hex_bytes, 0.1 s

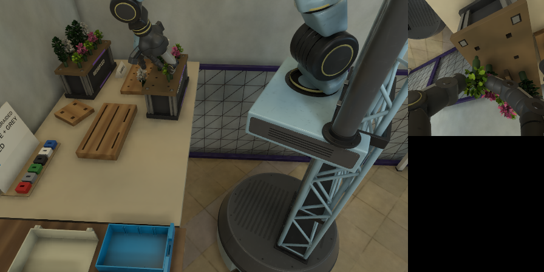R -135 501 859, 26 91 33, -79 0 61, 23, tips 0 -24 175, 30 94 176, 0 22 177, -30 95 176. Base. Camera 1521, 0 70 71, 100 0 0

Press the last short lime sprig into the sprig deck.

80A80781B800800800F03800800800800800800800800800800800800800800800
